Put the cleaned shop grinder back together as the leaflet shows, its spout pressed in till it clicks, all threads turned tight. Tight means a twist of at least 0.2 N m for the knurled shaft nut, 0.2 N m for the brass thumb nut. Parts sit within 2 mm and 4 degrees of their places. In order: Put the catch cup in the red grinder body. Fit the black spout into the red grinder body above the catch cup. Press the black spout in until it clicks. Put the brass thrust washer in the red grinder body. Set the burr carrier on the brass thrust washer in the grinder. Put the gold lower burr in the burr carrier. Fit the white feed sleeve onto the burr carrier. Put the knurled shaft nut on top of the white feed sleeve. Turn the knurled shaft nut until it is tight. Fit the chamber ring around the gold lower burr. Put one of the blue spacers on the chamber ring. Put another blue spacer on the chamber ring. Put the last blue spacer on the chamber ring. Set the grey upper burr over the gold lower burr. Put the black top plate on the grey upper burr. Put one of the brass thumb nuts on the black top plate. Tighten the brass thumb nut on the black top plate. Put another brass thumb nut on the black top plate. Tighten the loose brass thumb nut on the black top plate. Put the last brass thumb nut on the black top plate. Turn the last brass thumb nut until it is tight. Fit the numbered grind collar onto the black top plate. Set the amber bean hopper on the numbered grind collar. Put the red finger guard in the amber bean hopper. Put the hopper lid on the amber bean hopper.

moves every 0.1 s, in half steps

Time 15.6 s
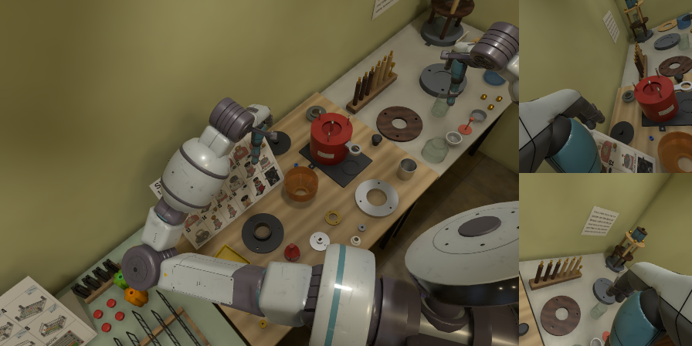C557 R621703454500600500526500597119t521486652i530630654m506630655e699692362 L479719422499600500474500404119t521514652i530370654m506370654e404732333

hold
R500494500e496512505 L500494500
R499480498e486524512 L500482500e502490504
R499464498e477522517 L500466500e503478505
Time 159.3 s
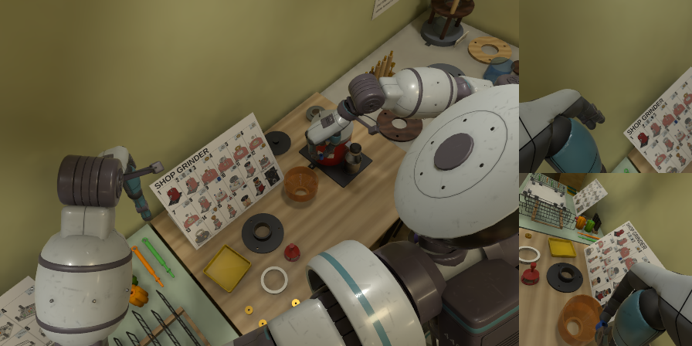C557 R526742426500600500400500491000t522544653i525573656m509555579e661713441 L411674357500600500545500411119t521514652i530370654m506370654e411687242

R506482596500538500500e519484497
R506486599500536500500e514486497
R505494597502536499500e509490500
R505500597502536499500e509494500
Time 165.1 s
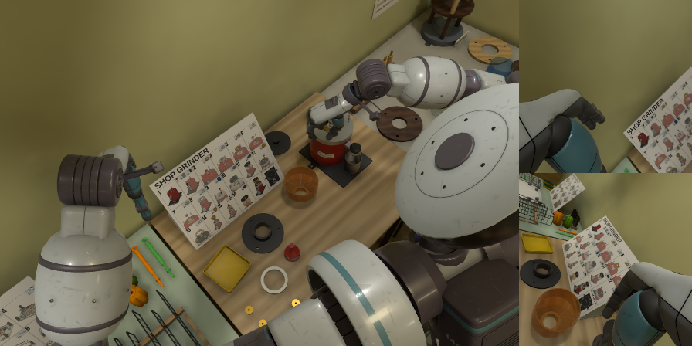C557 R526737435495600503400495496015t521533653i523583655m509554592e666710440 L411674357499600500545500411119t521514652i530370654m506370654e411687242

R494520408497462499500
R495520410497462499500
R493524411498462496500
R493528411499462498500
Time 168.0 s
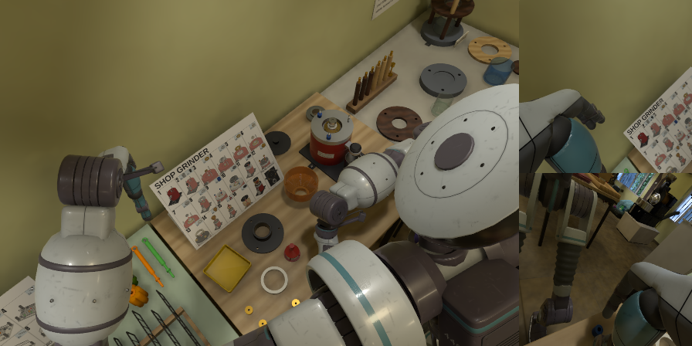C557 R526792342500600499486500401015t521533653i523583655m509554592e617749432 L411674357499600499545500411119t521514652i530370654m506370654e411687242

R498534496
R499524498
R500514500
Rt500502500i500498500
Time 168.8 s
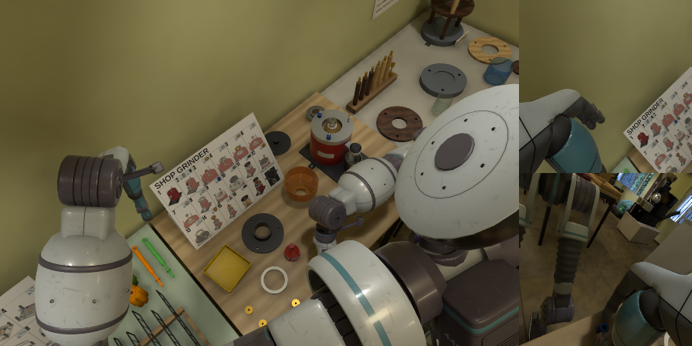C557 R526797341500600499486499401011t521536653i523581655m509554592e617751431 L411674357500600499545500411119t521514652i530370654m506370654e411687242

Ri501493500
Rt500504500i501492499
Rt500504500i501491499
Rt500504500i501490499
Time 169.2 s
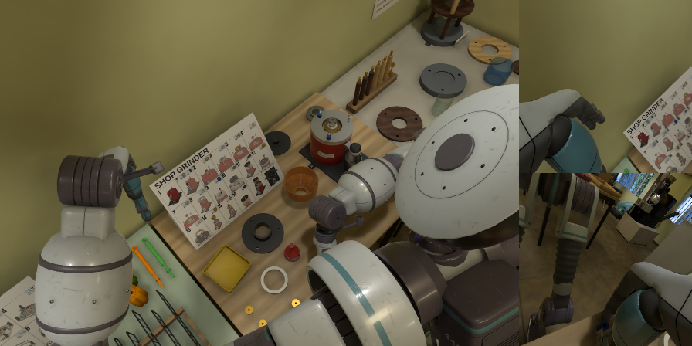C557 R526797341500600498486498401004t521542653i523578656m509554592e618751431 L411674357499600500545500411119t521514652i530370654m506370654e411687242

Rt500504500
Rt500504500i502488499
Rt500502499i501490497
Rt501507497i503485495m500500498
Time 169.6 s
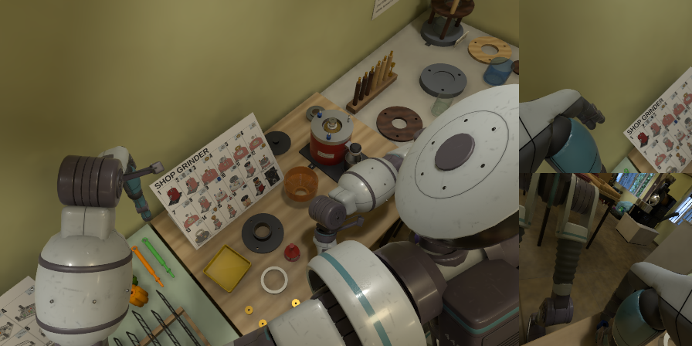C557 R526797341500600498486498401001t521543654i523576657m509554592e618751431 L411674357499600500545500411119t521514652i530370654m506370654e411687242

Rt502513495i504480492m500499496
R501508506t502516495i503480493
R502492508504502498500m500500496
R502474512502504499500m500500496
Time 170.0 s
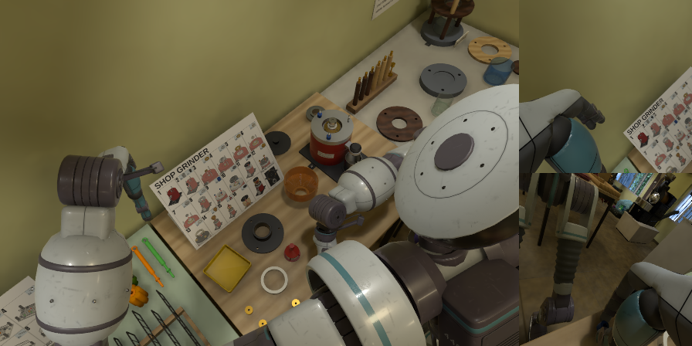C557 R526796342501600499485499401000t520543653i524572656m509554588e618751431 L411674357500600499545500411119t521514652i530370654m506370654e411687242

R505456527501514502500t503515496i503482494m500500496e522472520
R509450547503524501500m500500496
R515446567500532500500
R519446581500536500500i503483494m500500496
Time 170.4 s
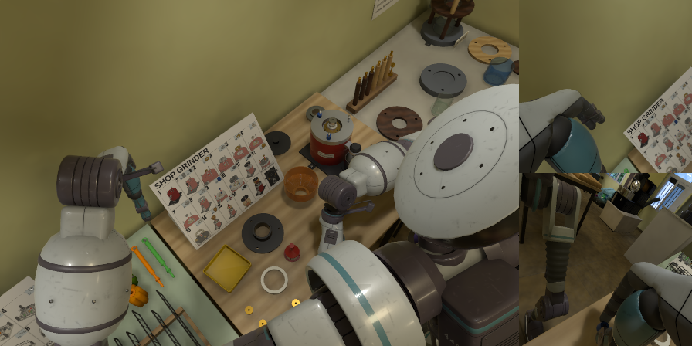C557 R528784354500600499466499406000t520543653i524572656m509554583e627744435 L411674357500600500545500411119t521514652i530370654m506370654e411687242

R518446588500538500500
R519448590500538500500
R518450593499538498500t504516495m500501498
R519452594500538500500
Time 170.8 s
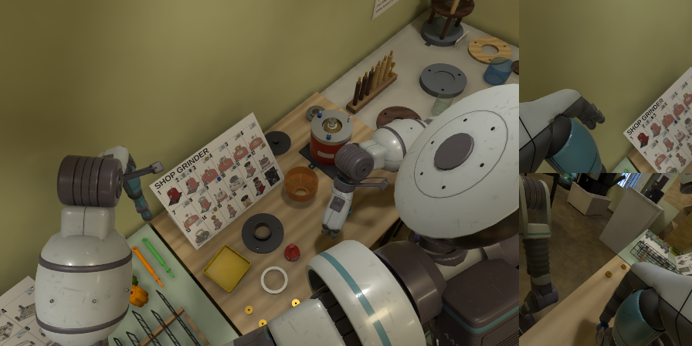C557 R533773374500600499440499420000t520543653i524572656m509555580e647734438 L411674357500600500545500411119t521514652i530370654m506370654e411687242

R520454596500538500500
R520456596500536500500
R520458596502536499500e571444496
R520460596502538499500
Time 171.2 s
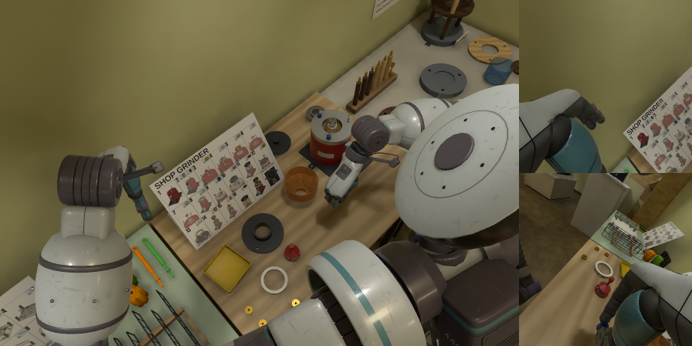C557 R538763395500600499420499439000t521543653i524572656m509555579e664722437 L411674357500600500545500411119t521514652i530370654m506370654e411687242

R519460599500538500500
R521462598500536500500
R522466600502536499500
R520468601502538499500t505516495i502484495m500501499
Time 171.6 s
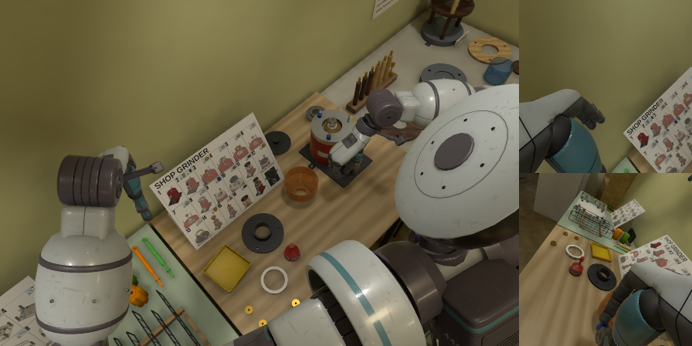C557 R543754416500600499407499464000t521543653i524572656m509555579e677713433 L411674357500600500545500411119t521514652i530370654m506370654e411687242

R520470601502538499500
R521472602500538500500e536464487
R520474601500538500500
R520476601502538499500
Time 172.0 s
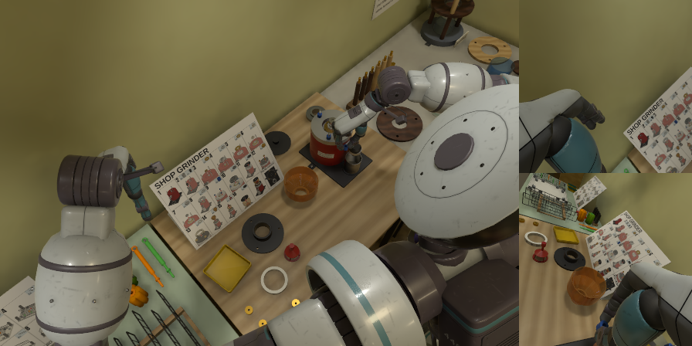C557 R547748438499600498400499492001t522543653i524573656m509556578e684706430 L411674357500600500545500411119t521514652i530370654m506370654e411687242

R520478601502538499500
R521480602503538501500
R521484598503536501500
R519484590502532499500
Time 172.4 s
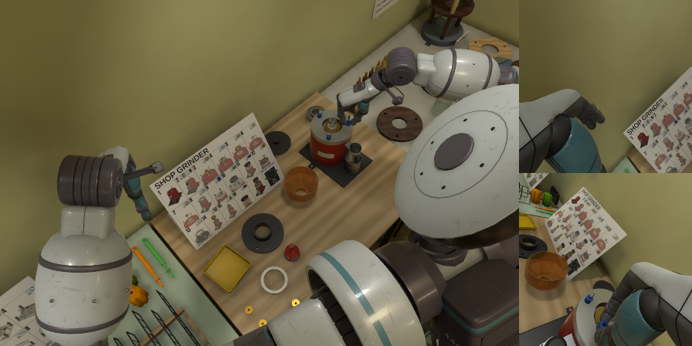C557 R552744460499600499402499520001t522543653i524573656m509556578e688703429 L411674357500600500545500411119t521514652i530370654m506370654e411687242

R515488569502526499500e501488502
R509494545502518499500e501490502
R505498522502510499500
hold
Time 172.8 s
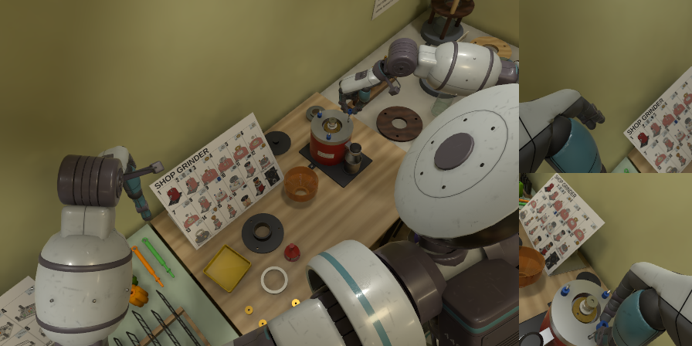C557 R554742469499600499405500532001t522543653i524573656m509556578e688701429 L411674357500600499545500411119t521514652i530370654m506370654e411687242

hold
hold
R500508500504500503500
R502514499507500505500
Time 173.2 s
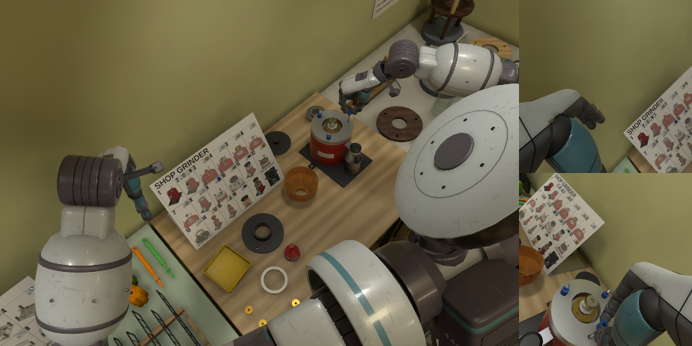C557 R554743469499600500405499532001t522543653i524573656m509556578e688701429 L411674357500600499545500411119t521514652i530370654m506370654e411687242

R502516499
R502514499
R501514502
R500514500
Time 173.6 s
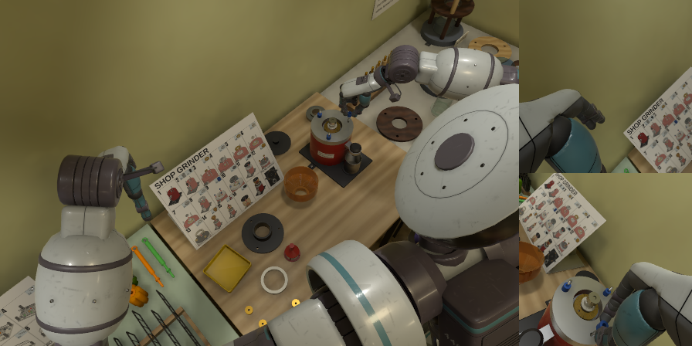C557 R555746469497600503405496532001t522543653i524573656m509556578e690702427 L411674357500600500545500411119t521514652i530370654m506370654e411687242

R500518500
R500520500
R500520500
R500520500
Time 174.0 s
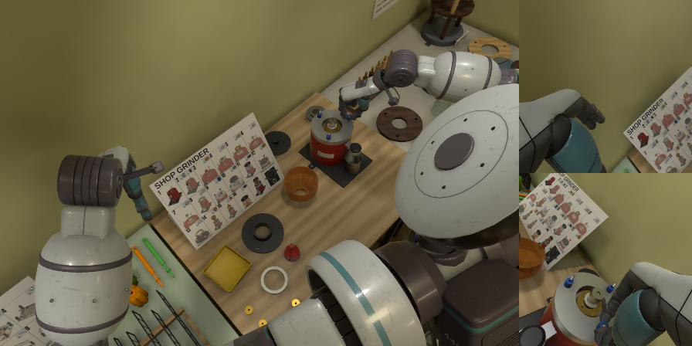C557 R555751469497600502405497532001t522543653i524573656m509556578e690703427 L411674357500600499545500411119t521514652i530370654m506370654e411687242

R499520498
R499518498
R500512500
hold
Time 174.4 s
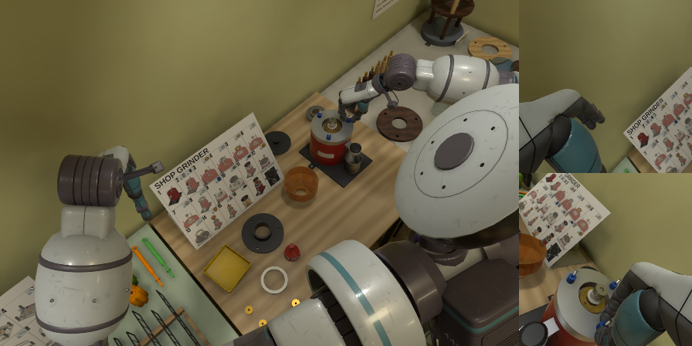C557 R555754469497600502405497532001t522543653i524573656m509556578e690704427 L411674357500600499545500411119t521514652i530370654m506370654e411687242

hold
Rt502512496i502487496
Rt501504499i501496499
Rt500499500i500501500
hold
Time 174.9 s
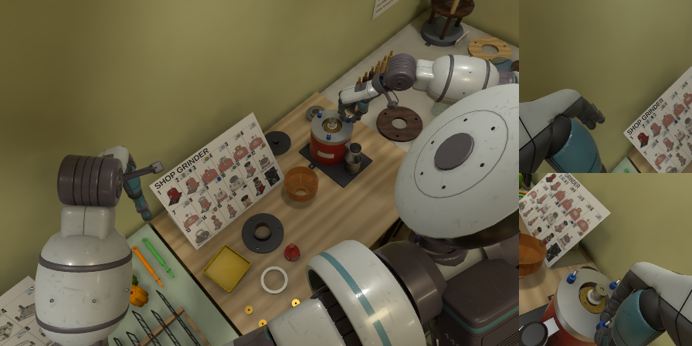C557 R555754469497600503405497532003t522542653i524574656m509556578e690704427 L411674357500600499545500411119t521514652i530370654m506370654e411687242

hold
Rt501499500i500500499
Rt501497500i500503500
Rt500493500i499508499m500498503
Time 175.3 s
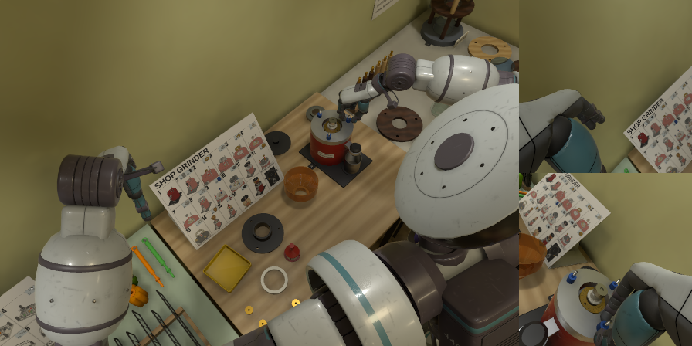C557 R555754469497600503405497532005t522540653i524575656m509556578e690704427 L411674357500600499545500411119t521514652i530370654m506370654e411687242

Rt500492500i499508499m500499505
Rt499495500i499504499m500499510
Rt500499500
Rt499501500i500499500m500500504
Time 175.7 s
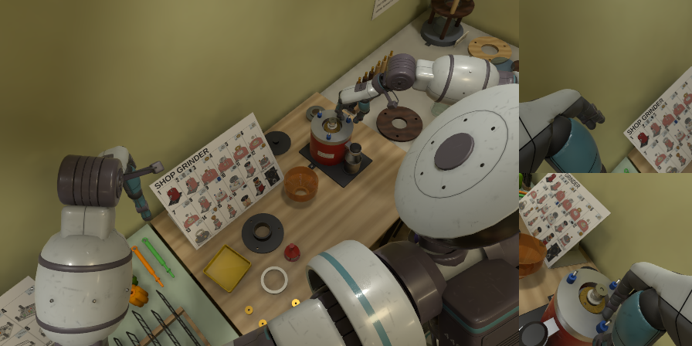C557 R555754469497600503405497532014t522534653i523582655m509554587e690704427 L411674357500600499545500411119t521514652i530370654m506370654e411687242

R500498500m499500503
R500488500i500499500
R500476500t500501500m500500503
R500466500m500500503
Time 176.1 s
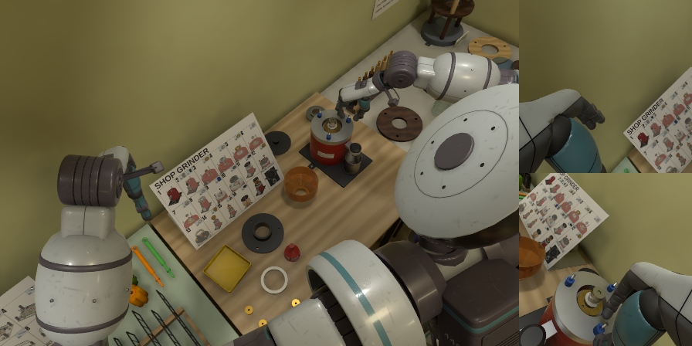C557 R555750469497600503405496532012t521535653i523581655m509554591e690704427 L411674357500600499545500411119t521514652i530370654m506370654e411687242

R500462500
R500464500
R500474500
R500486500
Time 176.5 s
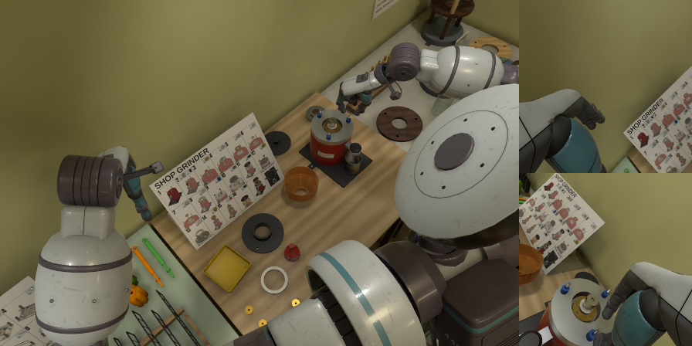C557 R555743469497600503405496532012t521535653i523581655m508554592e689702428 L411674357499600499545500411119t521514652i530370654m506370654e411687242

hold
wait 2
Rt500498500i500502500m500500501
Rt500488502i500514502m499501511
Rt500471503i504531503m498518542
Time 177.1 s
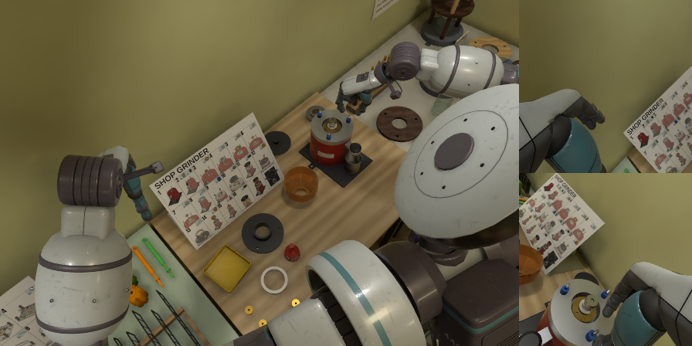C557 R555743469497600503405497532023t521528655i523590657m508554600e689702428 L411674357500600499545500411119t521514652i530370654m506370654e411687242

Rt500459500i507536501m499545557
Rt501465496i509529497m500571545
Rt500478496i507519496m502551520
Rm502530502
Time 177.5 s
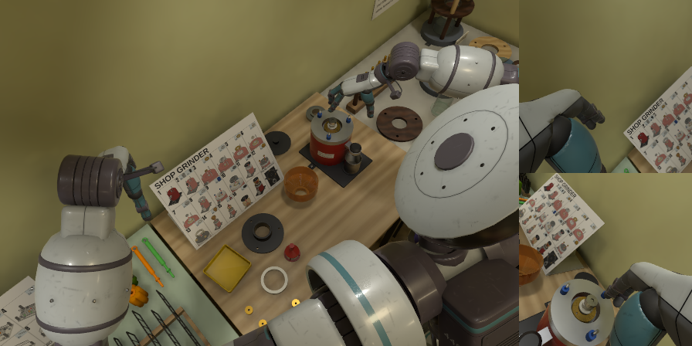C557 R555743469497600502405497532114t521488652i532626655m508620655e689702428 L411674357500600499545500411119t521514652i530370654m506370654e411687242

Rm502513499
Rm501509500
hold
Rt500503501i500498501m500499500
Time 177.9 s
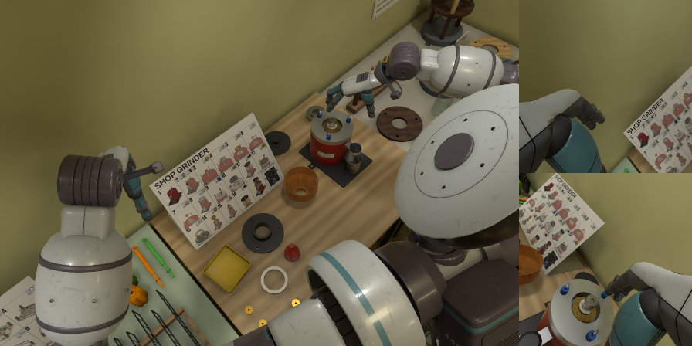C557 R555743469497600502405497532119t521486652i533630654m509630655e689702428 L411674357500600499545500411119t521514652i530370654m506370654e411687242

R494498510t500508501i500493501m500494500
R485492524500498500500t500509501i500491501m500491500e483498514
R473492542500496500500i500495500m500490500e468502524
R464498560500494500500t500505500i501496500m500495500
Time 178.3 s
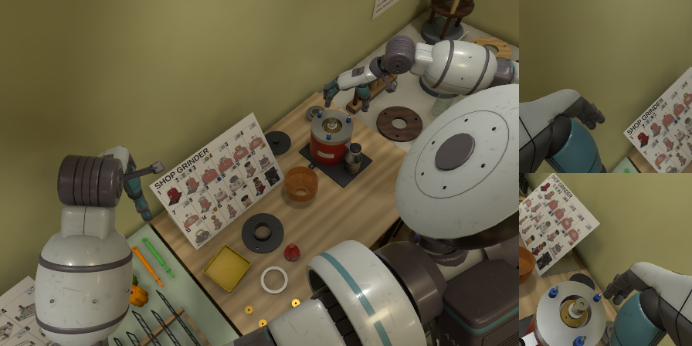C557 R551742475497600502405496530104t521496653i533621655m509620654e685702431 L411674357499600499545500411119t521514652i530370654m506370654e411687242

R462516573499494498500t500501500i500498500m499500500
R464532581499492498500t500505501i500497500m500499500
R470552575501492497500t500502500i500499500m500498500
R474566566502492499500t500502500m500499500
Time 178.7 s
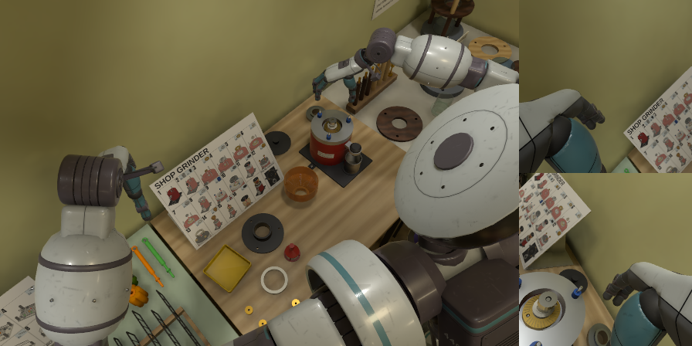C557 R544750492499600501403498524098t521500654i533618655m509619654e672708438 L411674358499600499545500411119t521514652i530370654m506370654e411687242

R477576558502490499500t500507500i500497500m500497500e453530514
R477580551502490499500t500499500i500499500m500498500e453528514
R475582547502492499500i500499500m500499500e451532510
R474584544501494497500e447536511
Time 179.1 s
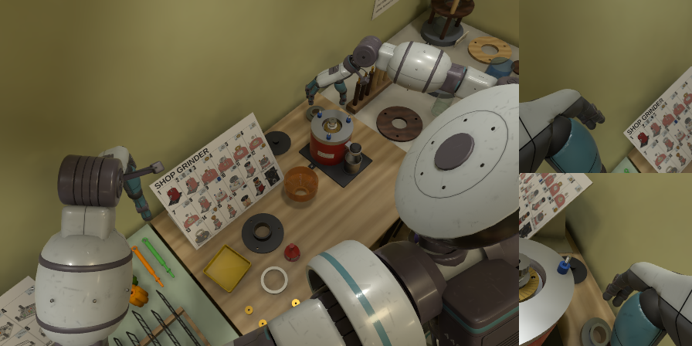C557 R538768503499600500401499517097t521500653i533617655m509617654e661714441 L411674357499600499545500411119t521514652i530370654m506370654e411687242

R470578541502494499500e442532511
R467574540502494499500
R472556536
R480542522
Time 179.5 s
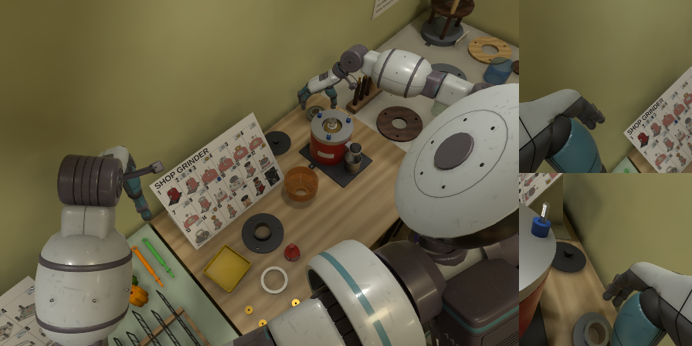C557 R532782512500600500401500514097t521499653i533617655m509617654e648721443 L411674358499600499545500411119t521514652i530370654m506370654e411687242

R489522513
R496508505
hold
R502500499500500500500
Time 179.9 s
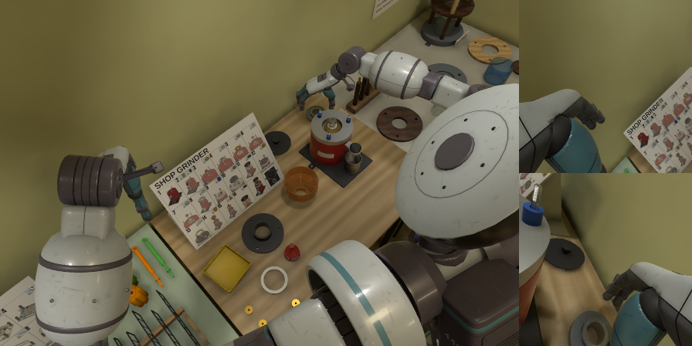C557 R531784513500600501401500514097t521499653i533617655m509617654e646723443 L411674357499600499545500411119t521514652i530370654m506370654e411687242

hold
hold
R500508500
R500522500
R500534500
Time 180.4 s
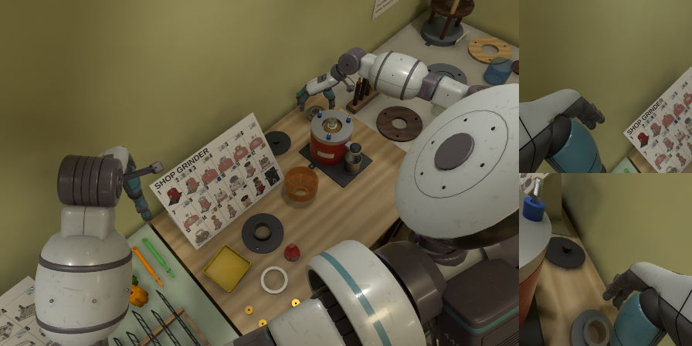C557 R531785513500600501401500514097t521499653i533617655m509617654e646724443 L411674357500600500545500411119t521514652i530370654m506370654e411687242

R502540499
R503536501
R502528499
R500516500
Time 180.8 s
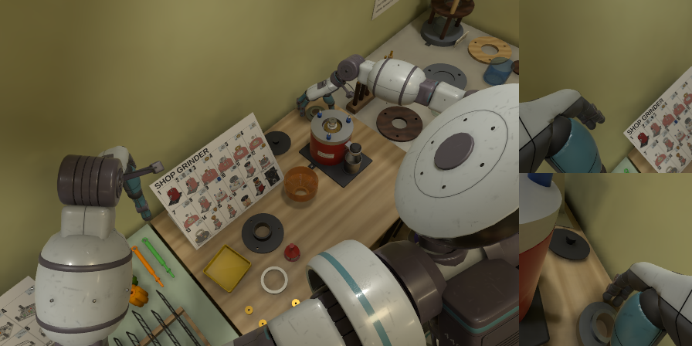C557 R532794513500600500401500514097t521499653i533617655m509617654e645727442 L411674358499600499545500411119t521514652i530370654m506370654e411687242

hold
R500500500
Rt500501500i500498500m500498500
Rt500504500i500496500m500495500
R500500500497500499500i500496500
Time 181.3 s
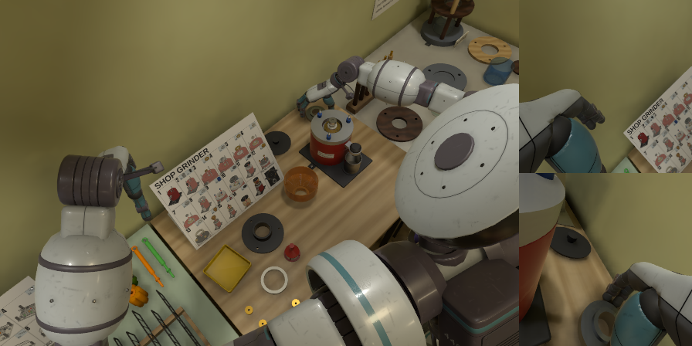C557 R532795513500600501401500514094t521501654i533615655m509615654e644727441 L411674357499600499545500411119t521514652i530370654m506370654e411687242

Rt500504500i500495500m500495500
R498500501500500500500t500503500i500495500m500495500
Rt500503500i500495500m500495500
Rt500503500i500495500m500495500
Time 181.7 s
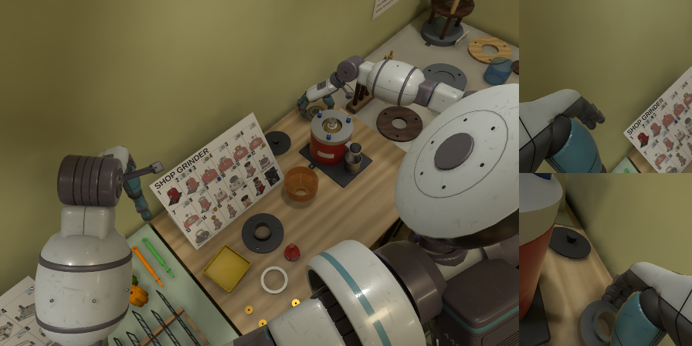C557 R532795513500600500401500514083t521505654i533609655m509609655e644727442 L411674357500600499545500411119t521514652i530370654m506370654e411687242

Rt500503500i501500500m501500500
Rt500504500i500501500m500501500
Rt500506500i500496500m500496500
Rt501520500i499489500m500489499
Rt502532497i499482499m500482497
R500496500t502535496i499482499m499483497
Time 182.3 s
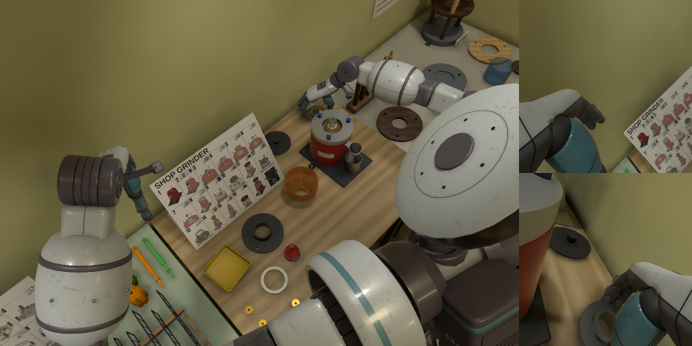C557 R532795513500600500401500514076t522509654i534606655m509606654e644727442 L411674357500600499545500411119t521514652i530370654m506370654e411687242

R500480500t502536495i498481499m499481497e506486506
R499460498e509478509
R495436491e514472509
R493418483
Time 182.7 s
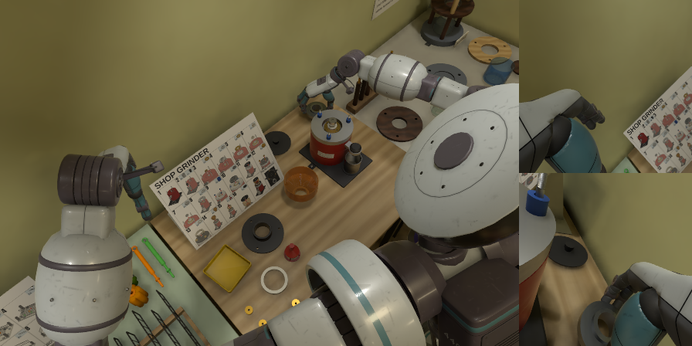C557 R531785511500600500401500514076t522509654i534606655m508606655e646724443 L411674358500600499545500411119t521514652i530370654m506370654e411687242

R499404473500502500500
R504402466500504500500
R510400460500504500500
R512402455498504501500e539458502
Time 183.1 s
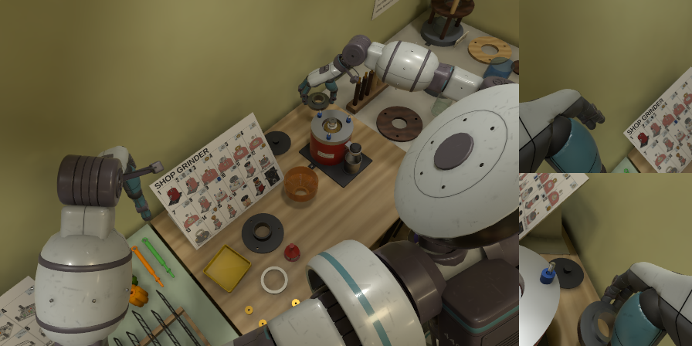C557 R532767505500600501401500516076t522510654i533606655m508606655e653716443 L411674358500600499545500411119t521514652i530370654m506370654e411687242

R513404452498504501500e539456502
R515406449500504500500e538460498
R516412441499504498500e538464495
R516418432497504499500
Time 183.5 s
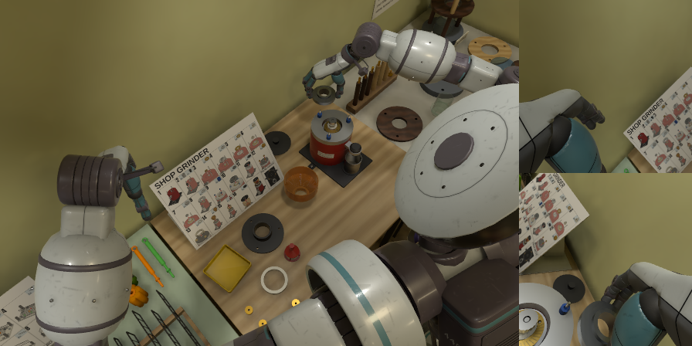C557 R535744491500600501402500520076t522510654i533606655m508606655e662707443 L411674358500600499545500411119t521514652i530370654m506370654e411687242

R517432423497504499500
R518446415498504501500
R516478412
R516508416t500536494i499481498e538496482
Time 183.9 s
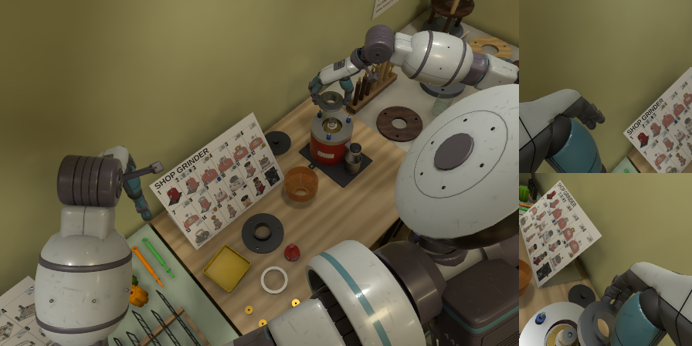C557 R538736475500600501402500522076t522510654i533606655m508606655e671703440 L411674357500600500545500411119t521514652i530370654m506370654e411687242

R512524437
R507524462
R503516485
R501504497
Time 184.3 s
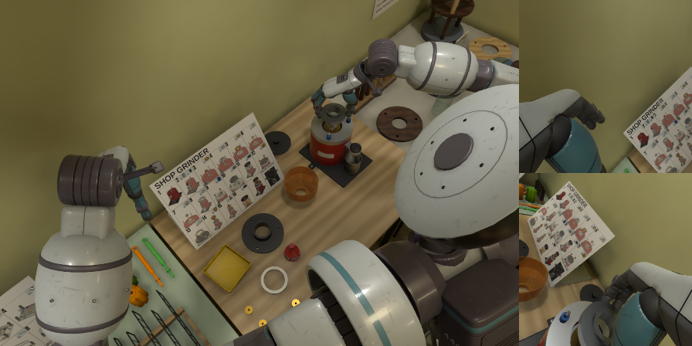C557 R540741466500600500402500522076t520509653i534605655m509606655e675704437 L411674358500600499545500411119t521514652i530370654m506370654e411687242

hold
hold
R499506498t503536495m500481496
R499512498
R499514498498500501500
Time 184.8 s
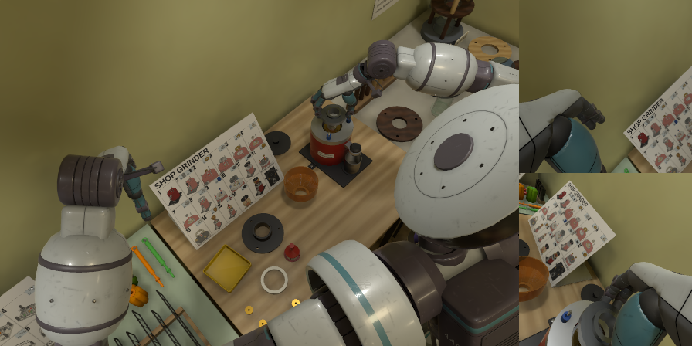C557 R540743465500600500402500522076t520509653i534605655m509606655e675705437 L411674357499600499545500411119t521514652i530370654m506370654e411687242

R500510500
R502510499
R502510499
R499514498
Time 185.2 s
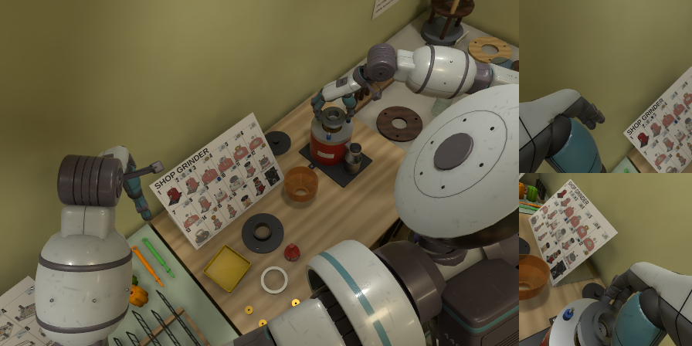C557 R540745465500600499402500522076t520509653i534605655m509606654e675706436 L411674358500600499545500411119t521514652i530370654m506370654e411687242

R500518500
R500518500
R500518500
R499516498
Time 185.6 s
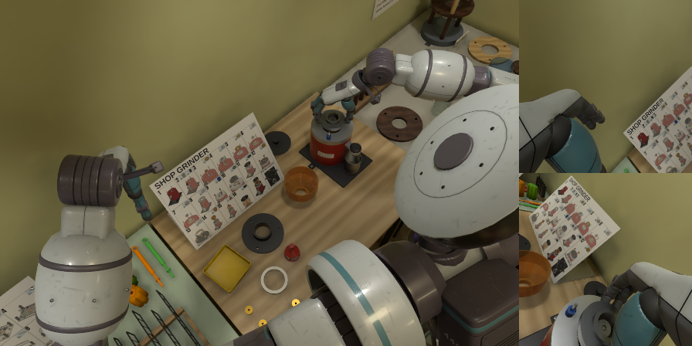C557 R540750465500600499402500522076t520509653i534605655m509606654e675708436 L411674358500600499545500411119t521514652i530370654m506370654e411687242

R501518497t504537495
R502516499
R500516500
R500508500
